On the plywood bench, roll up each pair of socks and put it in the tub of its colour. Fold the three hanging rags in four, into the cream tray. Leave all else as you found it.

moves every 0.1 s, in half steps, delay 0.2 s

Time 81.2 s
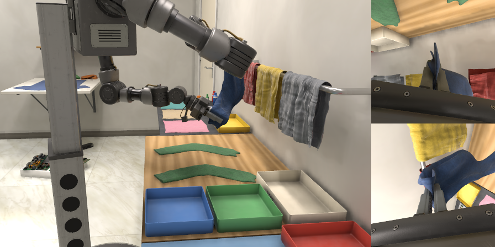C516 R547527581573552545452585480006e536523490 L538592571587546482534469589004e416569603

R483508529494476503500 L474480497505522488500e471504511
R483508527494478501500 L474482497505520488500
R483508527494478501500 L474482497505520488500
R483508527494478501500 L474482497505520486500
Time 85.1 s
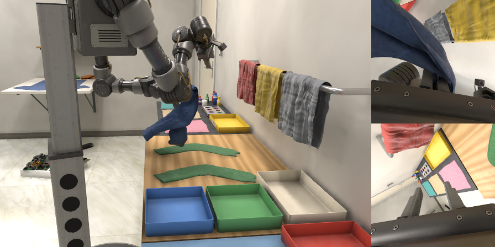C516 R528534608524564573472576442045e492552532 L506562569566495425555436554004e399566638

R490468461
R488468461
R489474469
R492484483
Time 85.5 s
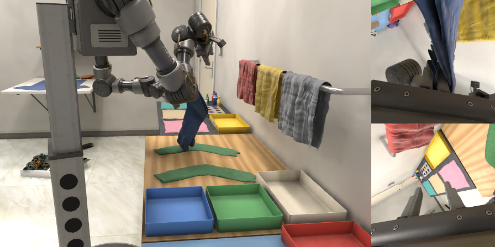C516 R527529603525564573472577442045e498551527 L506562569566495425555436554004e399566638

R497492494
hold
R500500500
hold
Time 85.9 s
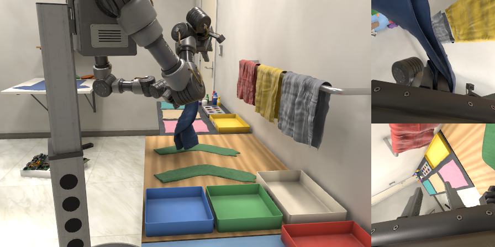C516 R525526599524564573472577442045e503550523 L506562569566495425555436554004e399566638

hold
hold
hold
hold
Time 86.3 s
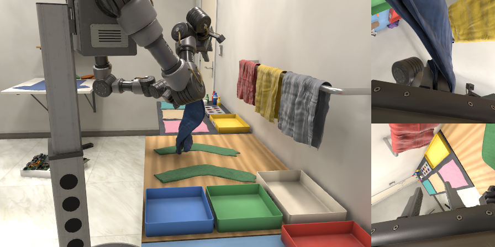C516 R525526599524564573472576442045e502550523 L506562569566495425555436554004e399566638

hold
hold
hold
hold
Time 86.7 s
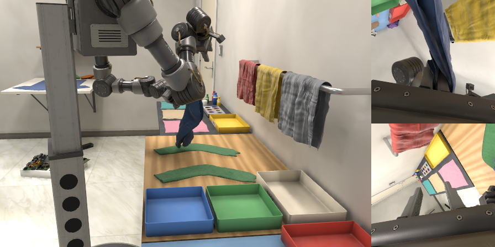C516 R525526599524564573472576442045e502550523 L506562569566495425555436554004e399566638

hold
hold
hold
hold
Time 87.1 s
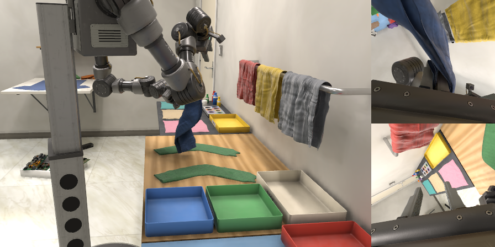C516 R525526599524564573472576442045e502550523 L506562569566495425555436554004e399566638

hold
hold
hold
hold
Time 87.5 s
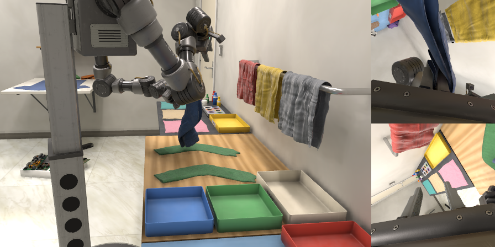C516 R525526599524564573472576442045e502550523 L506562569566495425555436554004e399566638

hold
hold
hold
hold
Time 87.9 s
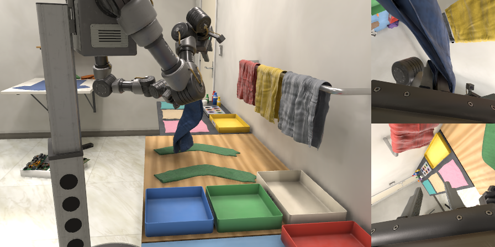C516 R525526599524564573472576442045e502550523 L506562569566495425555436554004e399566638

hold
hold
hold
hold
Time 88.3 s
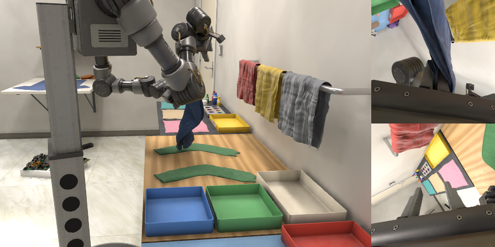C516 R525526599524564573472576442045e502550523 L506562569566495425555436554004e399566638

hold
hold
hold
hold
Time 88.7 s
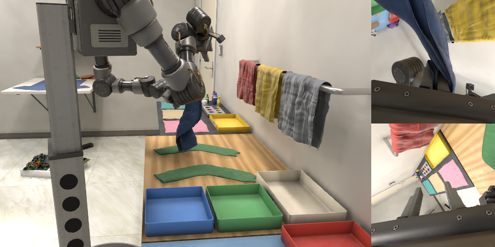C516 R525526599524564573472576442045e502550523 L506562569566495425555436554004e399566638

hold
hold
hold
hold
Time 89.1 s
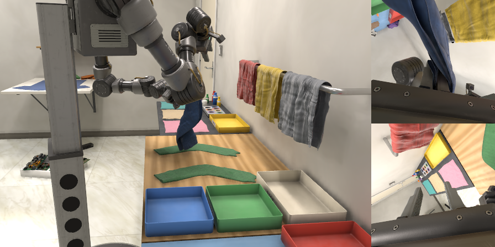C516 R525526599524564573472576442045e502550523 L506562569566495425555436554004e399566638

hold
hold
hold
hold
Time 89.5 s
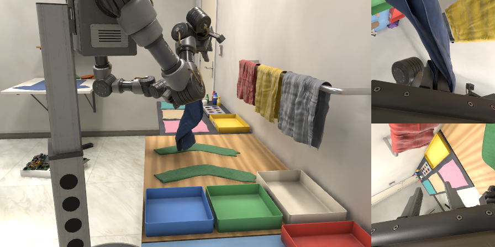C516 R525526599524564573472576442045e502550523 L506562569566495425555436554004e399566638

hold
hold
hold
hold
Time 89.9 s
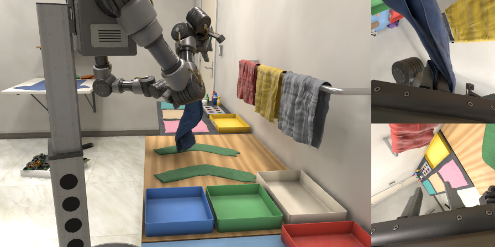C516 R525526599524564573472576442045e502550523 L506562569566495425555436554004e399566638

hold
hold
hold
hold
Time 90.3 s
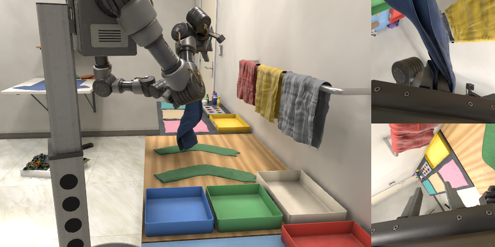C516 R525526599524564573472576442045e502550523 L506562569566495425555436554004e399566638

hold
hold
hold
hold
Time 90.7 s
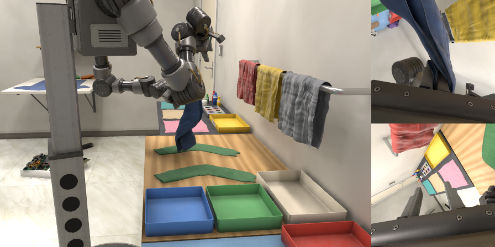C516 R525526599524564573472576442045e502550523 L506562569566495425555436554004e399566638

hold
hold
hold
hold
